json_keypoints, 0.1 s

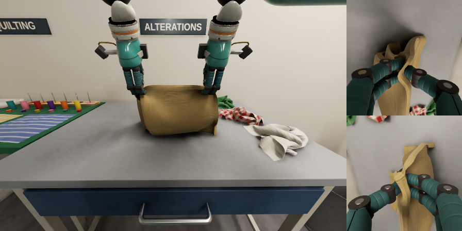R 580 -111 933, 46 0 -89, -89 1 -46, 1, tips 0 -9 143, 12 9 145, -12 10 145. L 579 107 932, 45 0 -89, 89 0 45, 0, tips 0 7 143, 12 -7 145, -12 -8 144. Base. Head 0 23. Camera 195 0 1001, 92 0 -39, 0 -100 0
{"right": {"points": [524.1, -110.3, 1039.4, 588.9, -110.9, 937.9, 570.2, -110.7, 928.1], "thumb": [0.0, -8.7, 143.2], "index": [11.5, 8.8, 145.1], "middle": [-11.5, 10.1, 145.4]}, "left": {"points": [524.3, 106.3, 1039.0, 587.8, 106.7, 936.7, 569.9, 106.7, 927.6], "thumb": [0.0, 7.0, 143.0], "index": [11.5, -6.6, 144.6], "middle": [-11.5, -7.6, 144.5]}, "base": [0.0, 0.0, 0.000], "head": [-0.002, 0.400]}

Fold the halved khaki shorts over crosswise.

{"right": {"points": [501.7, -110.3, 1020.6, 569.6, -110.8, 921.1, 552.2, -110.7, 911.3], "thumb": [0.0, 12.0, 131.8], "index": [11.5, -8.9, 136.3], "middle": [-11.5, -6.6, 137.3]}, "left": {"points": [501.1, 106.4, 1019.7, 568.9, 106.7, 920.3, 551.5, 106.7, 910.4], "thumb": [0.0, -13.8, 130.8], "index": [11.5, 8.0, 137.1], "middle": [-11.5, 8.2, 137.3]}}
